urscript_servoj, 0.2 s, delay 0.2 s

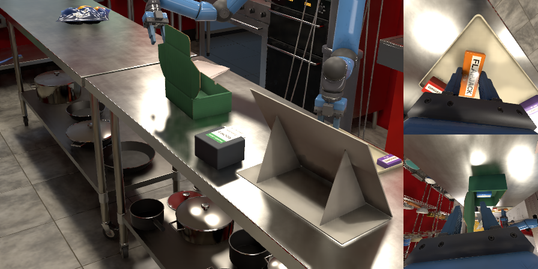R joints 23 37 75 50 -110 -93, 634 -272 1166, 18 70 -69, -98 9 -17, 43. L joints 39 9 101 0 -109 -5, 395 472 1005, 1 0 -100, -56 83 0, 39. Torso joints 845. Base. Camera 1586 1641 1801, -46 -77 -44, -86 52 0
servoj([0.3933, 0.6385, 1.3064, 0.8656, -1.9240, -1.6200]) # right
rq_move(138) # right
servoj([0.6847, 0.1531, 1.7633, 0.0032, -1.9046, -0.0943]) # left
rq_move(149) # left
set_torso([0.845])
set_base([0.000, 0.000, 0.0000])

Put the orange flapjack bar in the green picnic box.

servoj([0.3936, 0.6398, 1.3029, 0.8652, -1.9230, -1.6217]) # right
servoj([0.5794, 0.0960, 2.0204, 0.0231, -1.9801, -0.0591]) # left
rq_move(176) # left
set_base([0.000, 0.000, 0.0001])
